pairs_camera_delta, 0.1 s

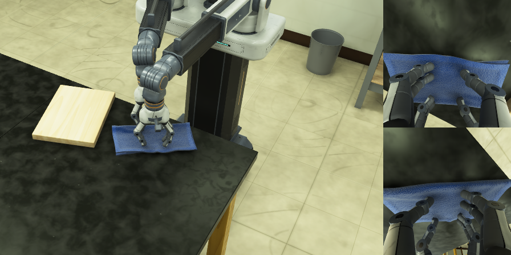R -134 -8 1647, 6 90 43, 98 -13 14, 51, tips 0 -34 146, 12 33 147, -12 33 147. L -120 44 1590, -5 75 65, -99 7 -15, 50, tips 0 34 145, 12 -33 147, -12 -33 147. Camera 1106, 7 -76 -65

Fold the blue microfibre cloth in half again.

R: position x=-1 y=+9 z=+7 rotation rx=-0.1 ry=+0.0 rz=+0.0 grip=+1 thumb thumb_x=+0 thumb_y=+0 thumb_z=+0 index index_x=+0 index_y=+0 index_z=+0 middle middle_x=+0 middle_y=+1 middle_z=+0 | L: position x=-1 y=+9 z=+8 rotation rx=-0.1 ry=+0.0 rz=+0.0 grip=+1 thumb thumb_x=+0 thumb_y=+1 thumb_z=+0 index index_x=+0 index_y=+0 index_z=+0 middle middle_x=+0 middle_y=-1 middle_z=+0
